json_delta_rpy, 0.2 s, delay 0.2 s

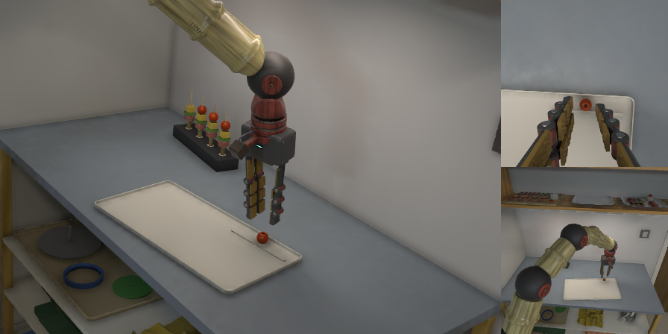R 734 -195 75, 14 7 -99, 45 -90 0, 33. Base. Camera 122 -1260 691, 43 81 -40, 90 -42 12

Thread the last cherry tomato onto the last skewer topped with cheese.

{"arm": {"position": {"x": 0.1, "y": -1.3, "z": -16.1}, "rotation": {"roll": 0.0, "pitch": -0.4, "yaw": -0.5}}}
